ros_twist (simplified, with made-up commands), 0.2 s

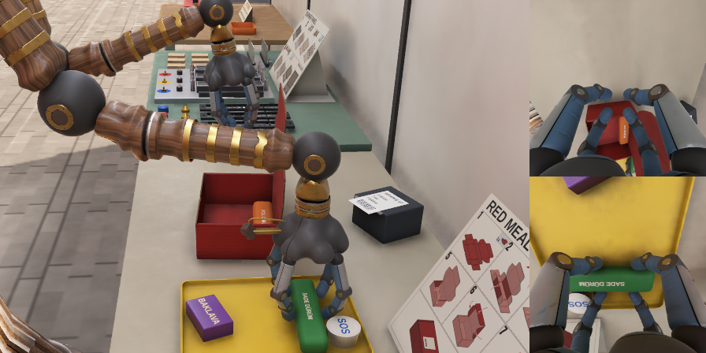R 718 -354 33, 0 0 -100, 75 66 0, 76, tips 0 -50 179, 47 -1 179, 0 45 179, -45 0 179. L 654 216 177, 20 -3 -98, 78 61 15, 36, tips 0 28 179, 28 0 179, 0 -28 179, -28 0 179. Base. Camera 486 -1291 705, 14 90 -41, 99 -14 3

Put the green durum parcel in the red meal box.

right_twist: {linear: {x: 0.001, y: -0.001, z: 0.025}, angular: {x: 0.00, y: 0.00, z: 0.00}}
right_gripper: {position: 0.073}
right_thumb: {thumb_x: 0.000, thumb_y: 0.007, thumb_z: 0.000}
right_index: {index_x: -0.013, index_y: 0.003, index_z: 0.001}
right_middle: {middle_x: 0.000, middle_y: 0.006, middle_z: 0.001}
right_ring: {ring_x: 0.016, ring_y: -0.003, ring_z: 0.001}
left_twist: {linear: {x: 0.000, y: 0.000, z: 0.000}, angular: {x: 0.00, y: 0.00, z: 0.00}}
left_gripper: {position: 0.037}
left_thumb: {thumb_x: 0.000, thumb_y: 0.000, thumb_z: 0.000}
left_index: {index_x: 0.000, index_y: 0.000, index_z: 0.000}
left_middle: {middle_x: 0.000, middle_y: 0.000, middle_z: 0.000}
left_ring: {ring_x: 0.000, ring_y: 0.000, ring_z: 0.000}
cmd_vel: {linear: {x: 0.000, y: 0.000}, angular: {z: 0.00}}
